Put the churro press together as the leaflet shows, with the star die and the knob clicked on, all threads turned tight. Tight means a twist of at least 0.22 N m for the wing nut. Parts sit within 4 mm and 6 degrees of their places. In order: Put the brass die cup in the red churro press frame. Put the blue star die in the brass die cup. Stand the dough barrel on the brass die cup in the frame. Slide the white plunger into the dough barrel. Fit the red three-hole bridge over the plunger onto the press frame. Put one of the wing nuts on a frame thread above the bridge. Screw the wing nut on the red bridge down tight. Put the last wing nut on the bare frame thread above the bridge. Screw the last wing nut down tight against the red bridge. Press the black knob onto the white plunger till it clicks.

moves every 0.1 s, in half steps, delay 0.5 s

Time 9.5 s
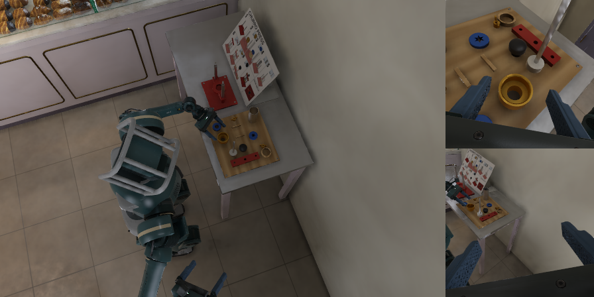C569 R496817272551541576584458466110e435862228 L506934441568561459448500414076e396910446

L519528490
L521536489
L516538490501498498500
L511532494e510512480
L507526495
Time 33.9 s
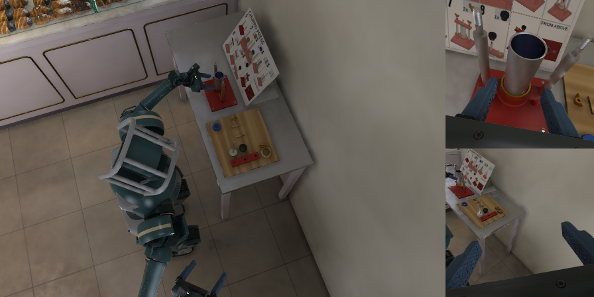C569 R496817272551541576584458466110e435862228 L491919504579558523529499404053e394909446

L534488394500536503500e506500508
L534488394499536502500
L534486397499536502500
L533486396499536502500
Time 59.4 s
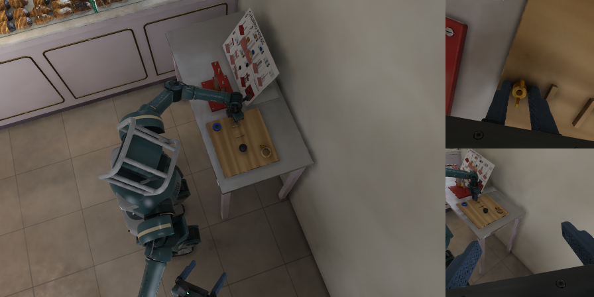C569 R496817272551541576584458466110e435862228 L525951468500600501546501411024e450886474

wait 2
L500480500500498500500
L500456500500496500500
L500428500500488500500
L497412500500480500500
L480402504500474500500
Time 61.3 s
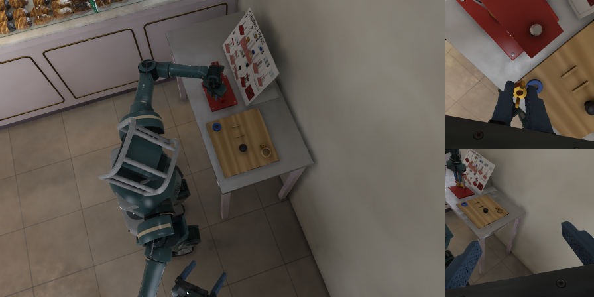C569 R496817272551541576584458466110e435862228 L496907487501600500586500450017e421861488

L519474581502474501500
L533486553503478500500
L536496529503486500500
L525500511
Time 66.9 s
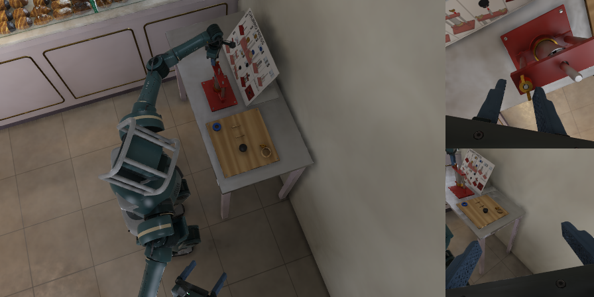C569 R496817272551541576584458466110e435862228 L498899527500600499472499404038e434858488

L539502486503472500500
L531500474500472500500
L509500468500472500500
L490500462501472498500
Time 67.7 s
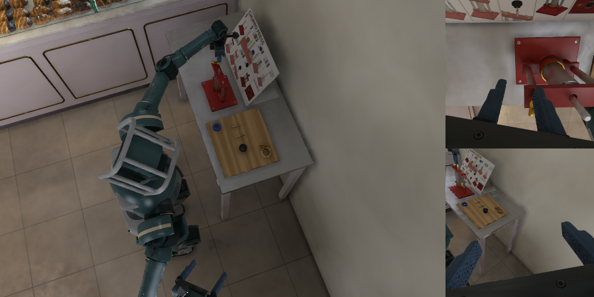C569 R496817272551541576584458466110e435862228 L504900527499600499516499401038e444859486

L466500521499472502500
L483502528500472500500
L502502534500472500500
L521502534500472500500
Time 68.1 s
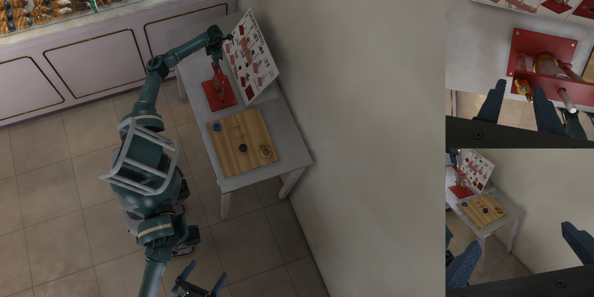C569 R496817272551541576584458466110e435862228 L497900524500600500534500406038e431859488

L535502520500472500500
L540502509502472501500
L535502491503472500500
L524500473503470500500
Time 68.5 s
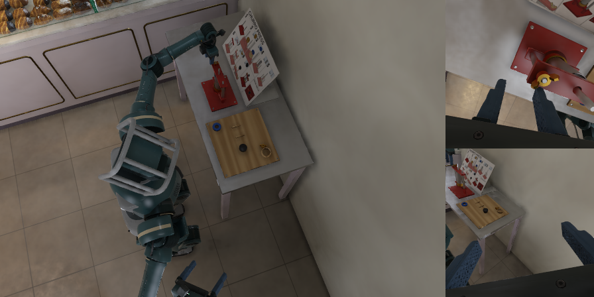C569 R496817272551541576584458466110e435862228 L493900528500600499553499415038e430859488

L509500460501472498500e480514501
L491500455498472499500e462514504
L470500458500472500500
L459498464500472500500
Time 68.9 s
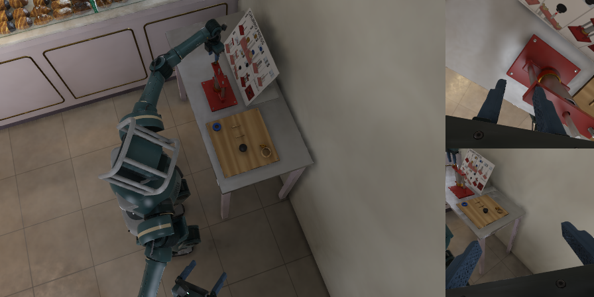C569 R496817272551541576584458466110e435862228 L500900530499600499571500430037e440860487

L458498481500472500500
L465498501499472502500
L476500519499472502500
L485500532499472502500
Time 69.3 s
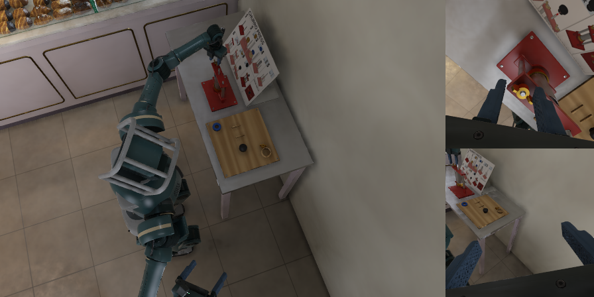C569 R496817272551541576584458466110e435862228 L498900522500600500583500444038e433862488

L503502540500470500500
L518502537500470500500
L529502528502470501500
L535502509502472501500
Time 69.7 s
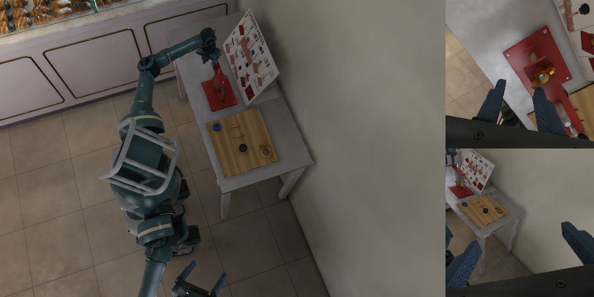C569 R496817272551541576584458466110e435862228 L491900521500600499593500462038e424859489

L533500487501472498500
L529502470501472498500
L514502457501472498500
L504500453500474500500
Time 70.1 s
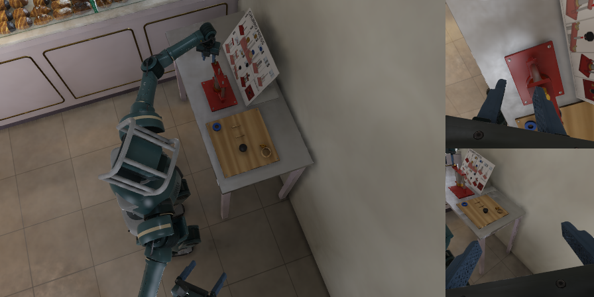C569 R496817272551541576584458466110e435862228 L494900528499600498599501485037e432861488

L496500468500484500500
L498500487
hold
hold
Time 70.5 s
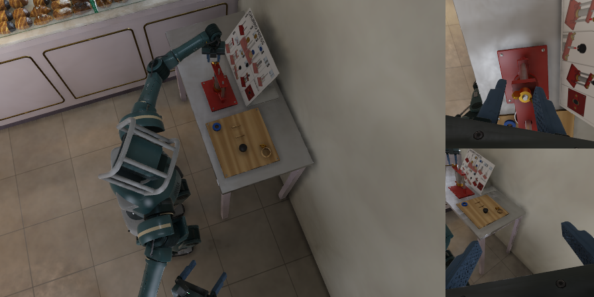C569 R496817272551541576584458466110e435862228 L498900523499600499600501504038e434863487

hold
hold
L509506514500500500490
L516510524
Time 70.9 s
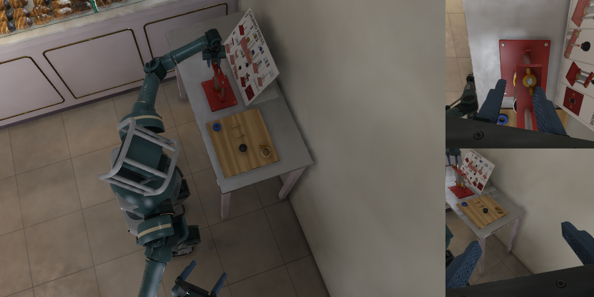C569 R496817272551541576584458466110e435862228 L498900519499600500599501511038e432863487

L513514519
L505514507
L500510500
hold
hold
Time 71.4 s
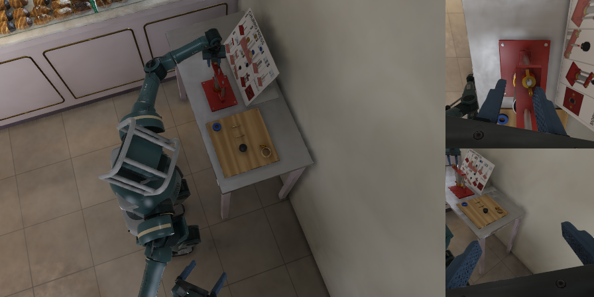C569 R496817272551541576584458466110e435862228 L500901521499600499599501511028e435863487

L500500500500500500481
hold
hold
hold
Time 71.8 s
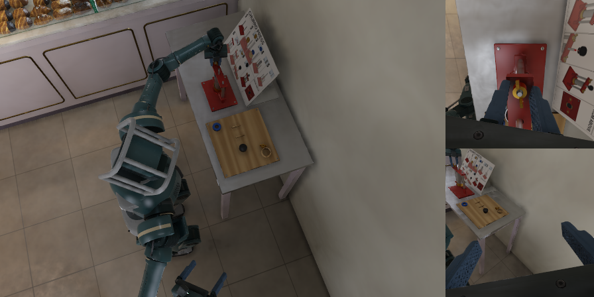C569 R496817272551541576584458466110e435862228 L500903522499600499599501511028e436864487

L500500500498506499500
L500500500498544499500
L500500500500586500500
L500500500500608500500
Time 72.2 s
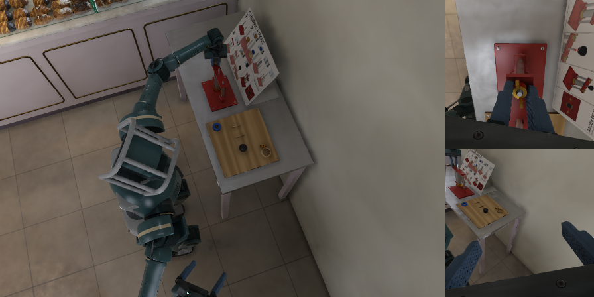C569 R496817272551541576584458466110e435862228 L500903522499600499599501511016e435864487

L502500501498612499500
L502500501498612499500
L503500500498606499500
L501500498500570500500
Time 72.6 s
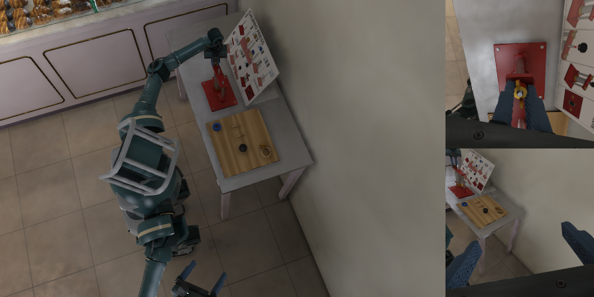C569 R496817272551541576584458466110e435862228 L500903522500600499599500490016e435863487

L501500498500532500500
hold
hold
L501500498500506500515
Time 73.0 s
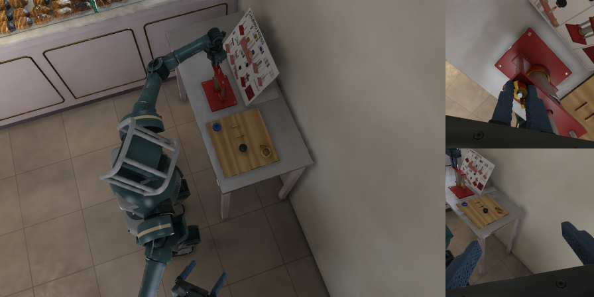C569 R496817272551541576584458466110e435862228 L500903522499600499556500417017e435862487

hold
hold
hold
hold
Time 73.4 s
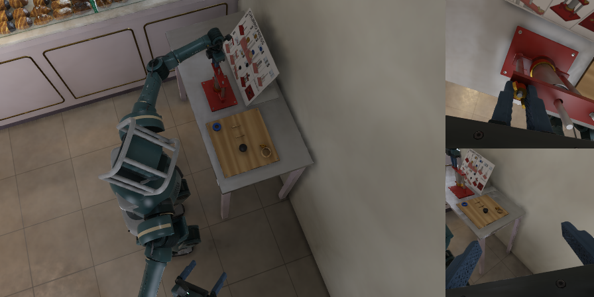C569 R496817272551541576584458466110e435862228 L500903522499600499547500412017e435862487

hold
hold
hold
L500482500
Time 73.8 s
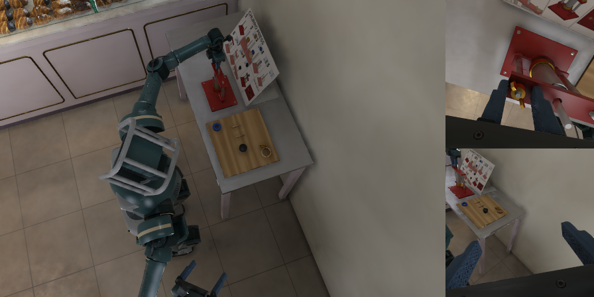C569 R496817272551541576584458466110e435862228 L500903522499600499544500410032e435862487

L501462498
L501446498500498500500
L501438498500494500500
L502428494500488500500
L508428488500482500522
L518450470500480500500e514474502
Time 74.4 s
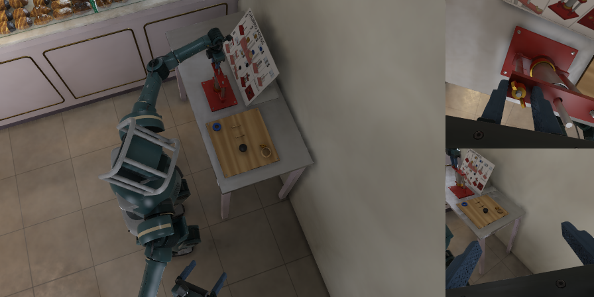C569 R496817272551541576584458466110e435862228 L500900522499600499544500410032e435861488

L531482453500480500500e509478502
L542510433500478500500e508492499
L553526419500478500500e518510495
L557532414500478500500e527506494
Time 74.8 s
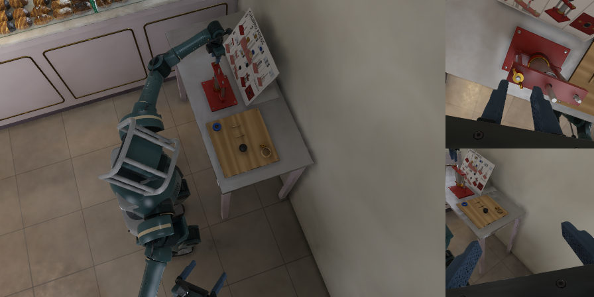C569 R496817272551541576584458466110e435862228 L501887521500600499550500413032e439857488

L558534413498478499500
L558532413498478499500
L558534413500478500500
L557534414500476500500
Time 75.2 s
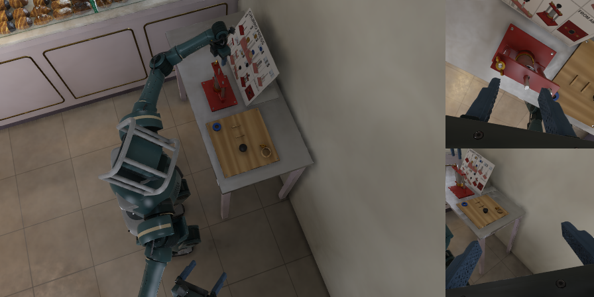C569 R496817272551541576584458466110e435862228 L508884510500600500563500422054e441855487

L555538416500476500500
L553544419500478500500
L554550420498478499500
L552558423498476499500
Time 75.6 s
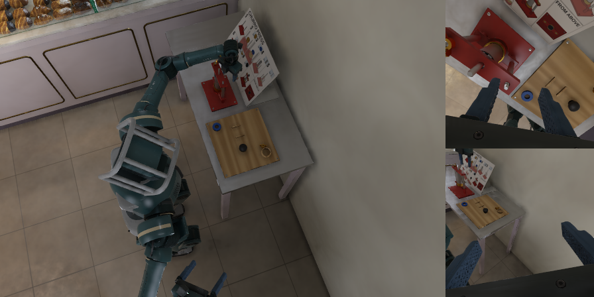C569 R496817272551541576584458466110e435862228 L522892489500600500576500435054e449858485

L549562426500476500500
L548564427500478500500
L548564427500478500500
L548566427500478500500
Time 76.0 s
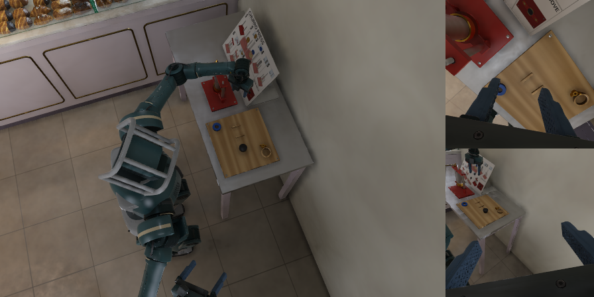C569 R496817272551541576584458466110e435862228 L532899474500600500584500446054e460863479

L548564430501478498500
L548566427501478498500
L548564427500478500500
L545560430498480499500
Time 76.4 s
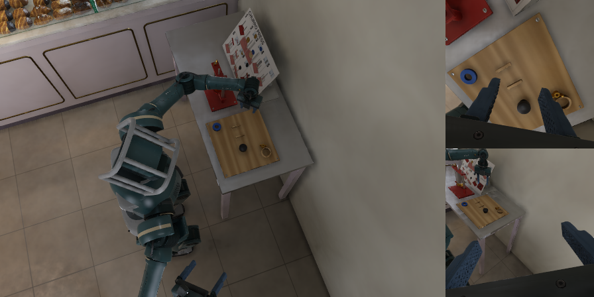C569 R496817272551541576584458466110e435862228 L544914456500600500593500464054e470870470

L541556438501480498500
L532546451501484498500
L522530466500490500500
L512514484
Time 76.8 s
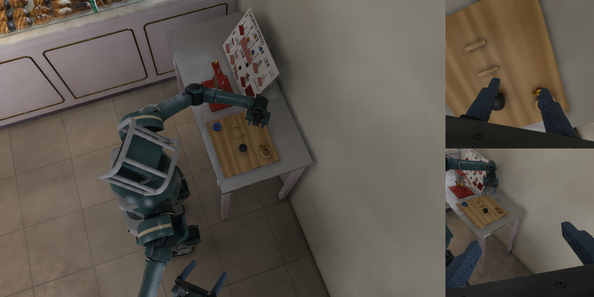C569 R496817272551541576584458466110e435862228 L553926442500600500597500477054e480875457

hold
L502500501500500497500
hold
hold
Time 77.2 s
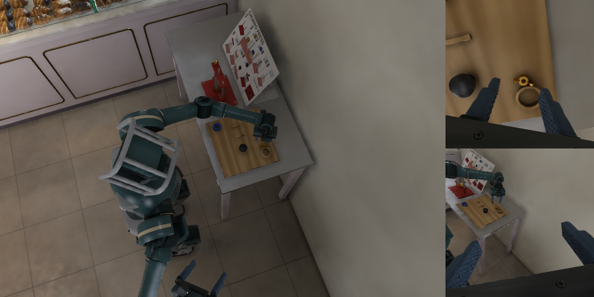C569 R496817272551541576584458466110e435862228 L561937430500600501600500490054e487878445

L500514500
L499530502
L497536500
L499532502
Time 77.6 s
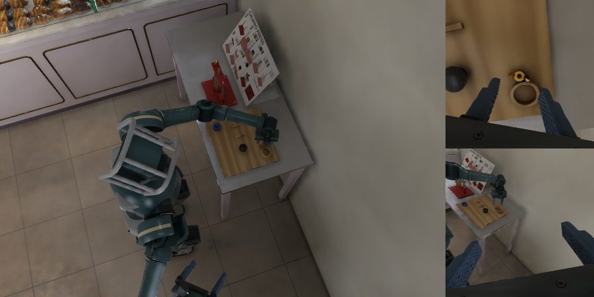C569 R496817272551541576584458466110e435862228 L562938429501600500600499491054e487878445

L500528500
L500524500
L500514500
hold
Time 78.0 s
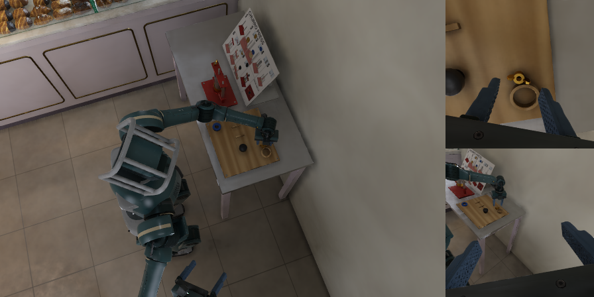C569 R496817272551541576584458466110e435862228 L562942429501600500600499491054e487879443

hold
L500500500500500500474
hold
hold
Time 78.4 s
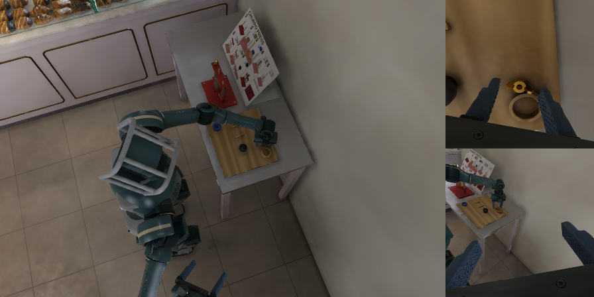C569 R496817272551541576584458466110e435862228 L562948429501600500600499491054e487881441

hold
hold
hold
hold
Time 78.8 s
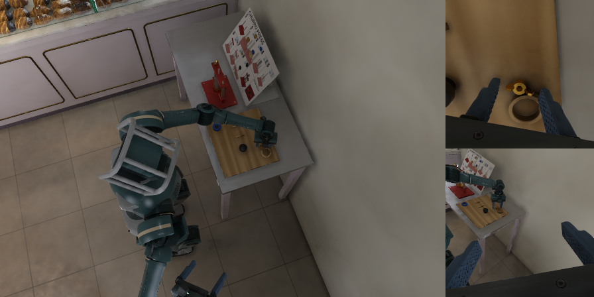C569 R496817272551541576584458466110e435862228 L562948429501600500600499491041e487881441

hold
L500482500
L499466502
L492458509
L482460521
L467458540500502500500
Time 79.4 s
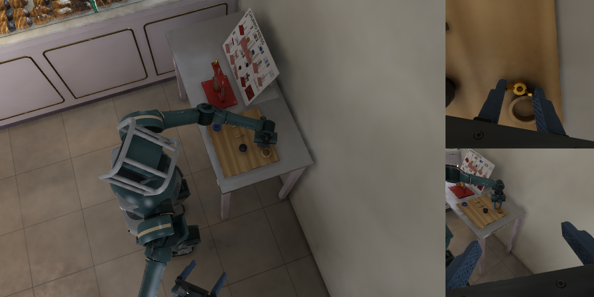C569 R496817272551541576584458466110e435862228 L562948429501600500600499491037e487881441

L454454555
L445450563500502503500
L442448566500504503500
L442448566
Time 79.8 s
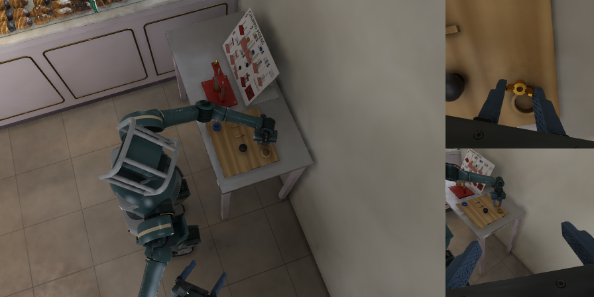C569 R496817272551541576584458466110e435862228 L559939432501600500600499491037e485879447

L442448569500502500500
L441446568499502502500
L442446569499504502500
L443446567
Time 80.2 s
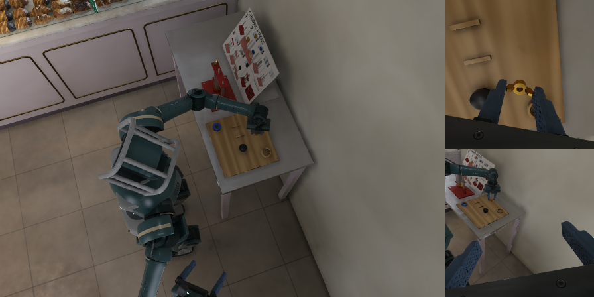C569 R496817272551541576584458466110e435862228 L549930444501600501599499489037e475877462

L442446569500502500500
L441446568500502500500
L442448566
L443448567500504500500
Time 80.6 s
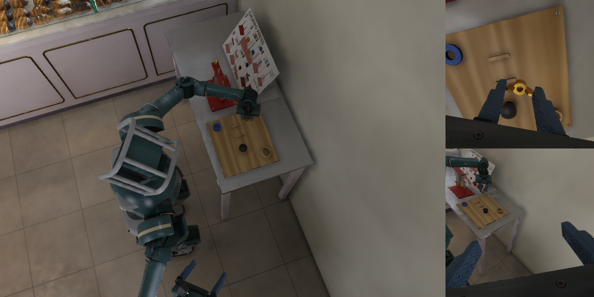C569 R496817272551541576584458466110e435862228 L537919459501600500599499487037e462872474

L443448567
L445448566
L449452559502502501500
L462464544
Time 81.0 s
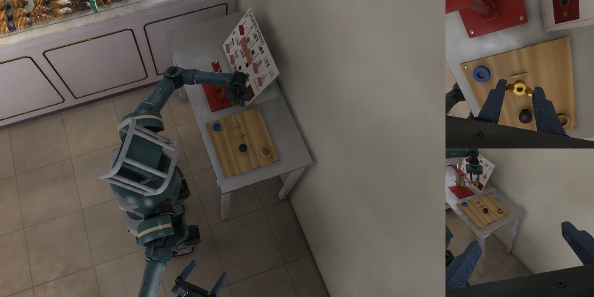C569 R496817272551541576584458466110e435862228 L524907473501600500599499486037e449866483

L475476529
L488488516
hold
L500500500
